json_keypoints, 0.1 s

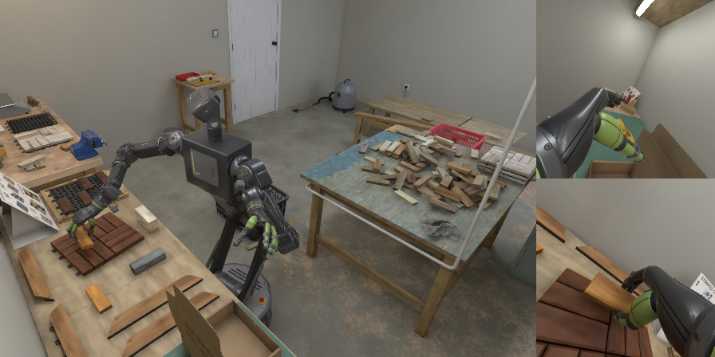R 547 -337 108, 32 -11 -94, 93 -15 33, 42, tips 15 18 124, 23 74 125, 6 74 125, -10 43 56, -22 42 51. L 391 500 414, 92 20 -34, 8 -94 -34, 96, tips 15 12 123, 21 -106 124, 4 -106 125, -13 -107 122, -28 -104 102. Base. Camera 971 977 1126, -68 -49 -54, -59 80 1
{"right": {"points": [508.3, -323.7, 221.1, 518.1, -331.8, 97.9, 575.4, -341.3, 118.4], "thumb": [14.9, 17.9, 124.3], "index": [23.2, 74.4, 125.3], "middle": [6.0, 74.5, 125.4], "ring": [-9.9, 43.0, 55.8], "little": [-21.8, 41.9, 50.9]}, "left": {"points": [281.1, 475.8, 455.0, 395.7, 445.9, 393.7, 386.6, 554.4, 433.7], "thumb": [15.1, 12.0, 123.1], "index": [21.1, -105.7, 124.2], "middle": [4.0, -106.3, 125.3], "ring": [-12.5, -106.9, 121.6], "little": [-28.2, -104.4, 102.2]}, "base": [0.0, 0.0, 0.000]}

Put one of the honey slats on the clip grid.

{"right": {"points": [484.0, -384.1, 219.9, 500.8, -393.7, 99.2, 544.1, -401.0, 114.8], "thumb": [16.8, 40.8, 119.3], "index": [22.2, 63.5, 123.3], "middle": [6.5, 63.8, 122.4], "ring": [-10.0, 43.3, 55.7], "little": [-21.3, 41.2, 51.2]}, "left": {"points": [281.3, 475.9, 455.0, 395.8, 446.0, 393.6, 386.7, 554.6, 433.5], "thumb": [15.0, 11.9, 123.1], "index": [21.1, -105.6, 124.2], "middle": [4.0, -106.2, 125.3]}}
